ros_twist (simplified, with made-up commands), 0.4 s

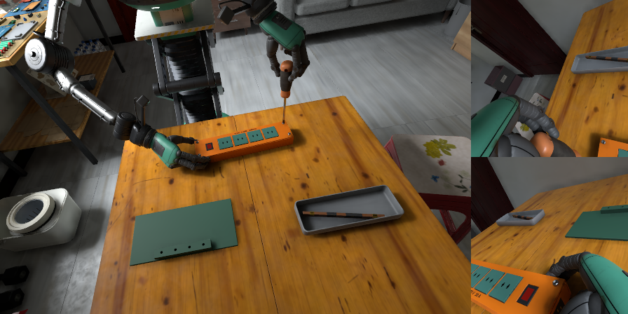R 475 31 705, -24 80 -55, 96 28 -1, 68, tips 15 7 125, 24 91 125, 6 90 125, -10 43 56, -22 42 51. L 438 290 893, -4 7 -100, -66 -75 -3, 24, tips 16 -28 124, 23 -65 125, 6 -68 126, -10 -43 56, -21 -38 54. Base. Camera 969 127 1237, -64 1 -77, 13 99 -10

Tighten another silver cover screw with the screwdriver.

right_twist: {linear: {x: 0.000, y: 0.000, z: 0.000}, angular: {x: 0.00, y: 0.00, z: 0.00}}
right_gripper: {position: 0.054}
right_thumb: {thumb_x: 0.000, thumb_y: 0.000, thumb_z: 0.000}
right_index: {index_x: 0.000, index_y: 0.000, index_z: 0.000}
right_middle: {middle_x: 0.000, middle_y: 0.000, middle_z: 0.000}
right_ring: {ring_x: 0.000, ring_y: 0.000, ring_z: 0.000}
right_little: {little_x: 0.000, little_y: 0.000, little_z: 0.000}
left_twist: {linear: {x: -0.012, y: -0.004, z: 0.000}, angular: {x: -0.03, y: 0.01, z: -1.87}}
left_gripper: {position: 0.009}
left_thumb: {thumb_x: 0.000, thumb_y: 0.000, thumb_z: 0.000}
left_index: {index_x: 0.000, index_y: 0.000, index_z: 0.000}
left_middle: {middle_x: 0.000, middle_y: 0.000, middle_z: 0.000}
left_ring: {ring_x: 0.000, ring_y: 0.000, ring_z: 0.000}
left_little: {little_x: 0.000, little_y: 0.000, little_z: 0.000}
cmd_vel: {linear: {x: 0.000, y: 0.000}, angular: {z: 0.000}}
